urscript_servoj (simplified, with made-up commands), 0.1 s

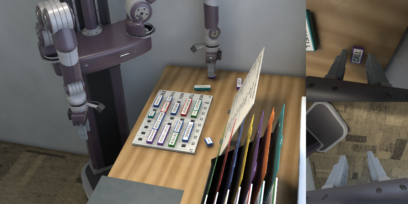R joints 0 45 17 128 0 -10 116, 317 -187 78, 0 0 -100, 90 -43 0, 42. L joints 80 48 32 97 1 3 -29, 119 513 25, 0 -1 -100, -79 61 0, 42. Torso joints 807. Base. Camera 1584 -374 1106, -75 29 -59, 41 91 -8
right: servoj([-0.0018, 0.7820, 0.3008, 2.2325, -0.0062, -0.1746, 2.0230])
right: rq_move(141)
left: servoj([1.3922, 0.8380, 0.5530, 1.6959, 0.0257, 0.0608, -0.5080])
left: rq_move(141)
set_torso([0.807])
set_base([0.000, 0.000, 0.0000])

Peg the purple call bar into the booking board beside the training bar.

right: servoj([-0.0002, 0.7824, 0.3009, 2.2324, -0.0074, -0.1750, 2.0228])
left: servoj([1.3941, 0.8748, 0.5625, 1.6683, 0.0310, 0.0400, -0.5145])
set_base([0.000, 0.000, -0.0004])
